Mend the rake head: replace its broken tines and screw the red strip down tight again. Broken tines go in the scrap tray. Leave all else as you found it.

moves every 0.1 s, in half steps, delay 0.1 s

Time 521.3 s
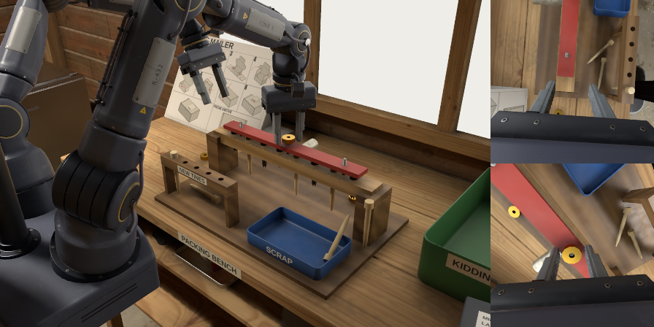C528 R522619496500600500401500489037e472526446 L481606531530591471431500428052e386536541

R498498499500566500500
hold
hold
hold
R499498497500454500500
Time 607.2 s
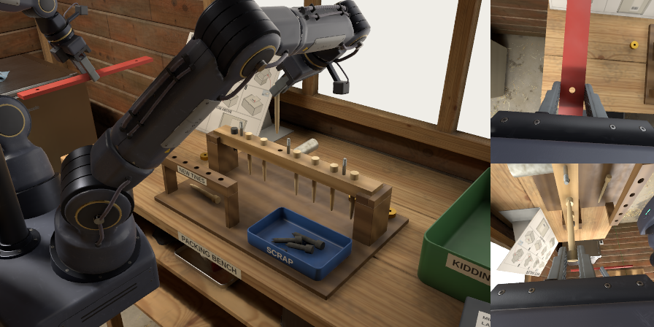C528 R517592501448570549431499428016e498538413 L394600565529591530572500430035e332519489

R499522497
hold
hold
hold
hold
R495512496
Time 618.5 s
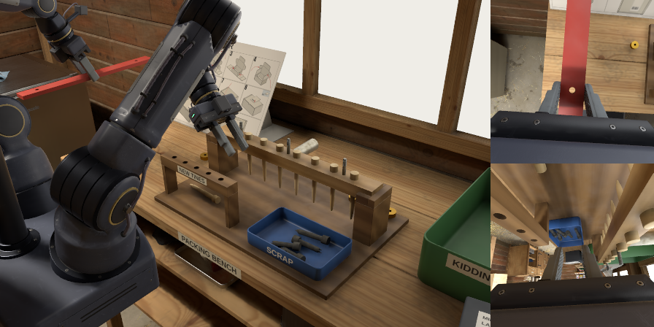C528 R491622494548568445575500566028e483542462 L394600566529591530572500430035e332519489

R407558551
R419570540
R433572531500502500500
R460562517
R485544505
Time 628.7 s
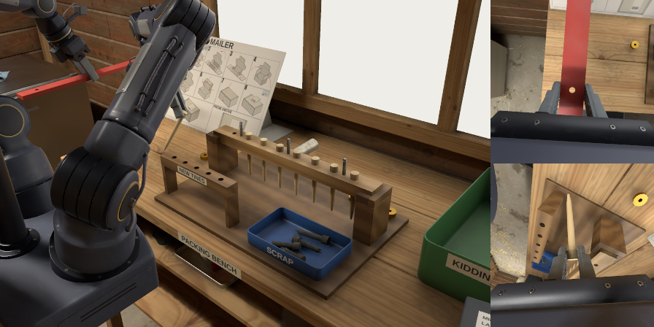C528 R462611524536587465532523592016e470543473 L394600566530591530572500430035e332519489

R607448505502512449500e454482502
R601456510504508455500e470496506
R574472506504506467500e476500508
R544482503503502480500
R521490501502500490500
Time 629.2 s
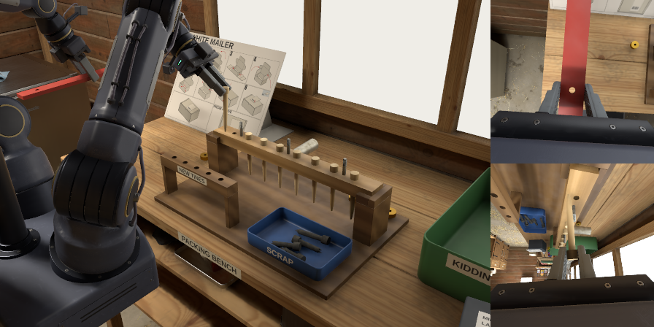C528 R488598525566564461549503587016e458538473 L394600566530591530572500430035e332520489

R507496498500500496500
R501500498
hold
hold
hold
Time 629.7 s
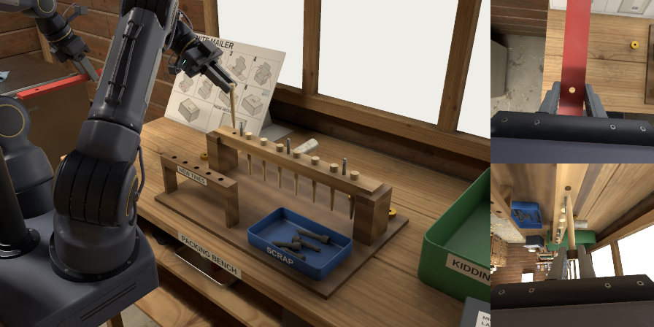C528 R491597526569561461549500587016e457538474 L394600566530591530572500430035e332519489

R501512496
R501526496
R501536496
R501546498
R501558498
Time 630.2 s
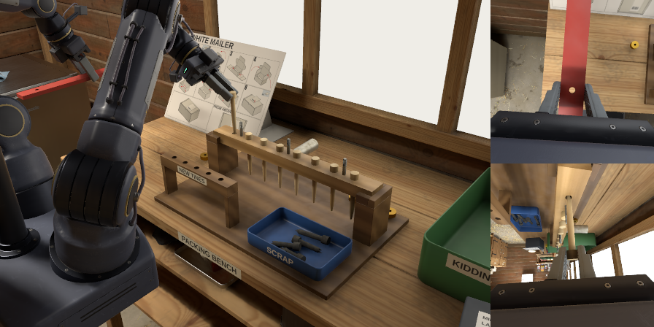C528 R491603526569561461549500587016e458539475 L394600566530591530572500430035e332519489

R499568497
R500570496
R500562496
R501546498
R501530498502500501510
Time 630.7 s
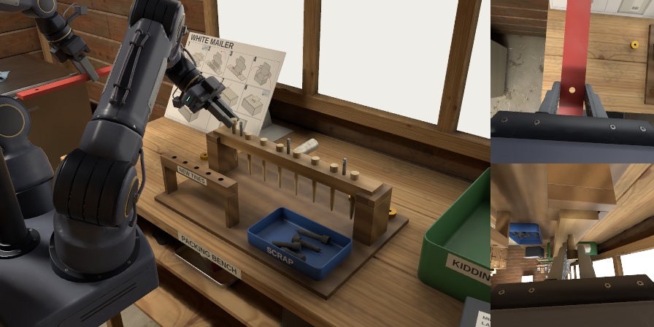C528 R491621526569561461549500587016e459546480 L394600566530591530572500430035e332519489

R499514497502500501509
hold
hold
hold
hold
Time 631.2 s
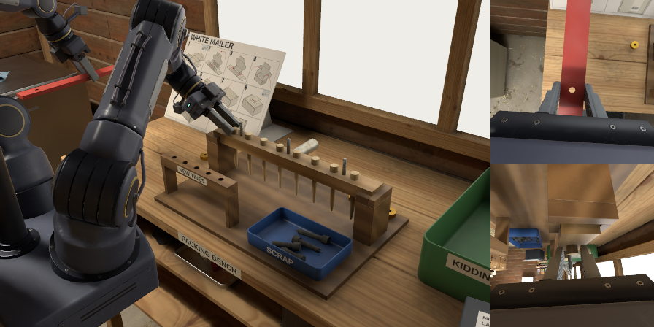C528 R491624526569561462549500587025e459547482 L394600566530591530572500430035e332519489

hold
hold
hold
R501484496 L513500488499504502500
R502468494 L530500477499510504500
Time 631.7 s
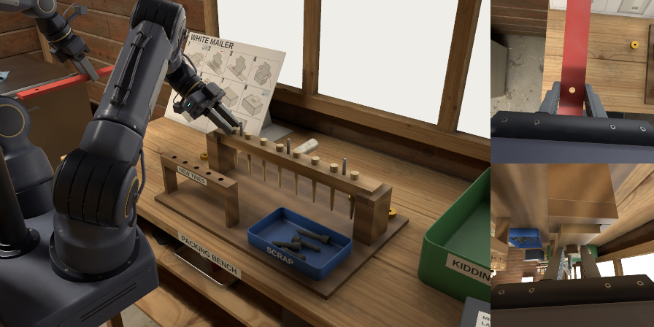C528 R491623526569561462549500587025e459547482 L394600566530591530572500430035e332519489

R510452485 L558502460498520506500
R519446471502502501519 L582506445497530508500
R528464459519514501500 L595506435497536508500
R533484450537528499500 L600506432497536508500
R547490432546538498500 L602506431498538506500
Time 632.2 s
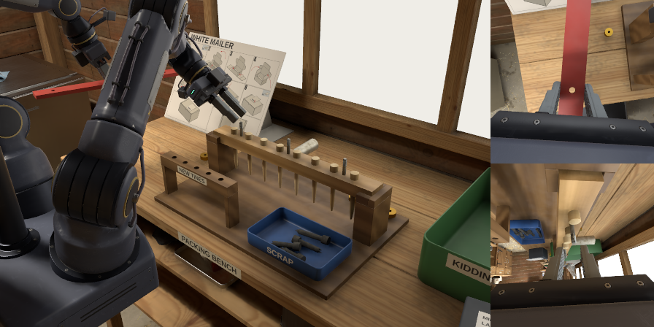C528 R496613519566565463555492583025e461539473 L414601553530593521552502415035e336519497

R559490415549544499500 L605506430496540505500
R567490405549548499500 L603506429497538503500
R565492407547548500500 L600506431497538503500
R565490405544550501500 L602506431497538501500
R565490407544552503500 L602506431496538500500
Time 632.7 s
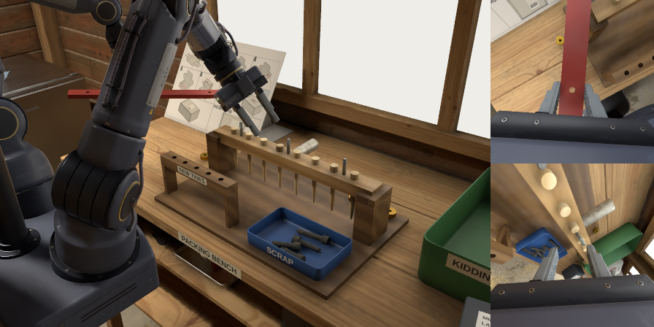C528 R512611496553580471582461542044e470526449 L442604534530595507518501402035e352518513

R565490407541556505500 L602506431496540499500
R564490408538556506500 L600506432497538497500
R564488408537556505500 L600506432497538497500
R564488408534556506500 L599504434497538497500
R564488408531558509500 L601504435498538495500
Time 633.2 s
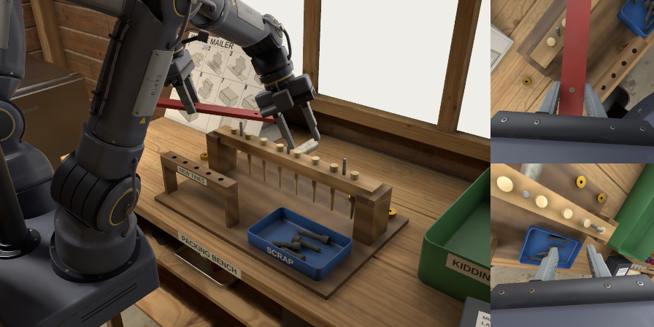C528 R531609471535591480590461479044e473521424 L471606515530595492480498402035e377522523

R564488408530558511500 L602506433498538493500
R563488406528560510500 L602506433496538492500
R563488406526562512500 L600504432496538492500
R564486408522562515500 L596504436497536490500
R561488410518562515500 L591506440497534490500
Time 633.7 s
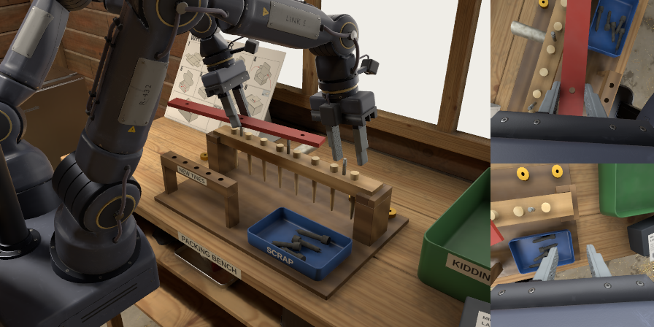C528 R549606445516598491564483425044e475521413 L499608497529593479447497416035e404533525

R557488415515560516500 L573504452497528490500
R551488425513552516500 L550506468497520490500
R535490445509538510500 L528514481498512493500
R519494466504524506500 L512520490
R508496484 L501514496e511514504
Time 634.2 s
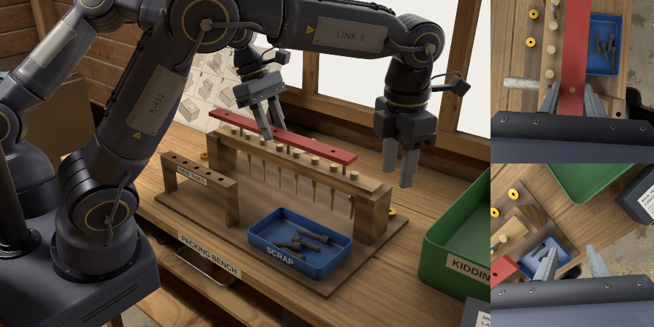C528 R563603426501600500523500403044e486528414 L515612487530591471430500428035e421545522

hold
R496498500500500500500
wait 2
R498498499
hold
L495498502
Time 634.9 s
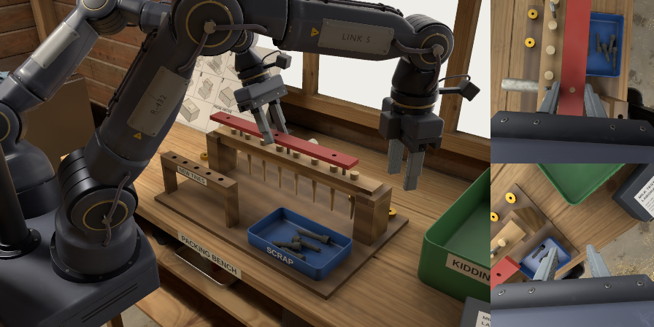C528 R564603424499600500520500402044e487529414 L515613487530591471431500428035e422546523

hold
hold
hold
L505498508
L514500520
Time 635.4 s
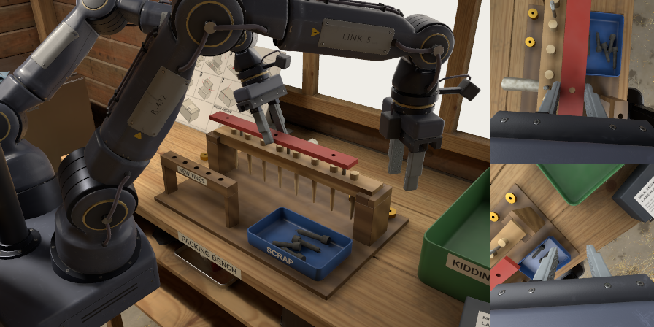C528 R564603424499600500520500402044e487529414 L515613487530591471431500428035e422546523

L524506532
L532508540
L524512532
L513514518
L502508507
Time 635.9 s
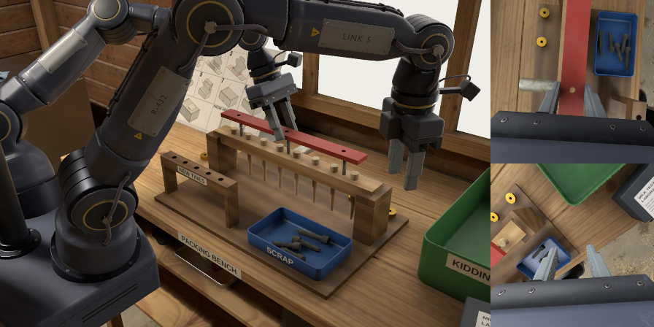C528 R564603425499600500520500402044e487529414 L522615495530591470430500428035e427553523

hold
hold
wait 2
L498500499
L499502497
L496504499
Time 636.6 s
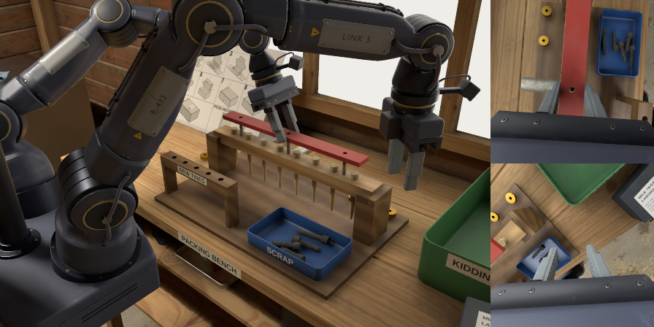C528 R564603424499600500520500402044e487529414 L523617496530591471431500428035e427554524

L496506499
L497508501
L497508501
L497508501
L496508499
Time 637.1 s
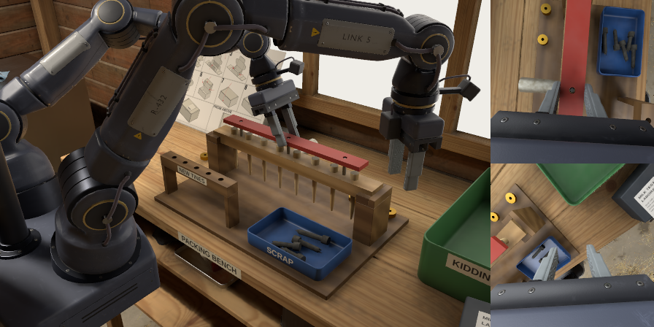C528 R564603424499600500520500402044e487529414 L523619495530591471431500428035e428554524

L496508499
L496508499
L496508499
L497508501
L497510501
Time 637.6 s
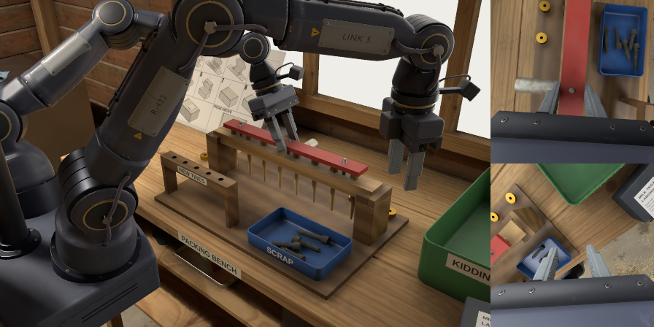C528 R564603424499600500520500402044e487529414 L523622495530591471431500428035e428555524

L498506499
L496502499
hold
hold
L497498501
hold
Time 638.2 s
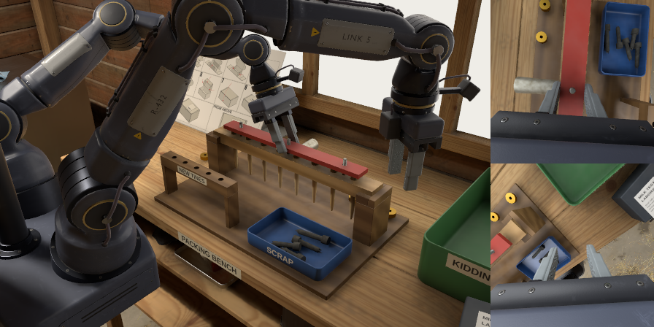C528 R564603424499600500520500402044e487529414 L523623495531591471431500428035e428556524

hold
L496498499
L496498499500500500510
R496500511500484500500 L496498499500500500508
R496506528500460500500
R495512549500432500500 L498488499
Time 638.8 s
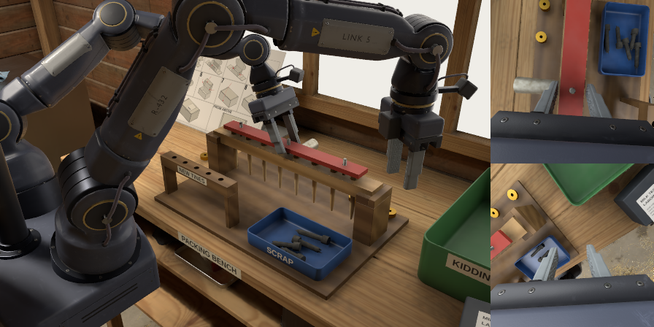C528 R564604426499600500529501404044e488529414 L523623495530591471431500428045e428556524

R494516568501406498500 L498474499
R496516575501394498500 L492448504
R494518579499390497500 L486418510
R494518579501392498500 L476418523499490504500
R493518576500392500500 L463444535495478509500
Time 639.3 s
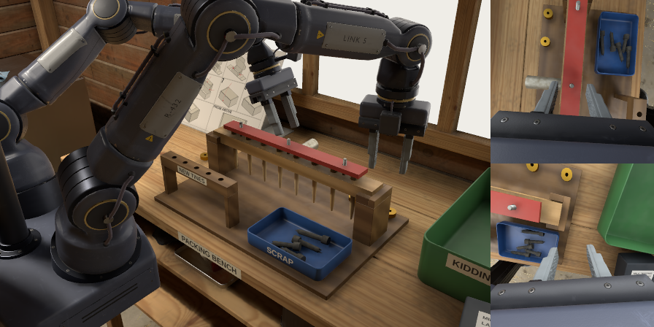C528 R563609445500600500594500465044e491532417 L521610497530591471431500427043e426552523

R495518577500390500500 L462468539489454519500
R494518579500390500500 L466488534483426530500
R496518575501392498500 L467500532481412534500
R495518577501390498500 L459508540483406534500
R493518576500390500500 L451516550484402532500
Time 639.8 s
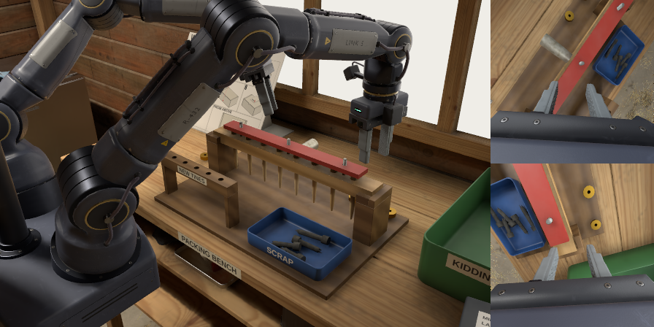C528 R563614467500600500577500563044e497538424 L512605507525594476487478403043e419544523

R493518570500392500500 L446520554486402531500
R496520558501394498500 L445520556487404529500
R496522545503394499500 L445520556488404527500
R495538543502420501500 L442522558490400526500
R495556543500460500500 L445522556493400525500
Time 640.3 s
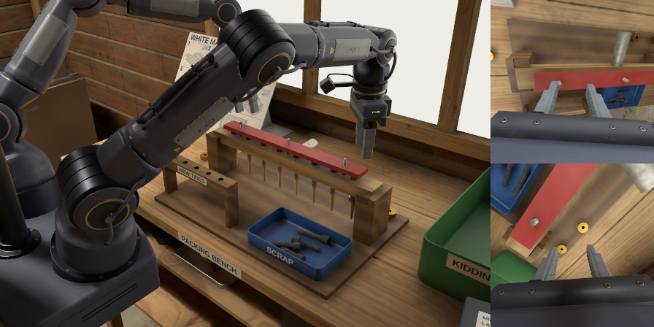C528 R562621483500600500488500599044e504547431 L498611523517597483575476438043e412537523

R496578535500484500500 L444520558494400523500
R497598520 L444520558496400522500e486488497
R498586506 L448520553499400519500
R498556499 L450522550500400517500
R496528499 L454522545501400515500
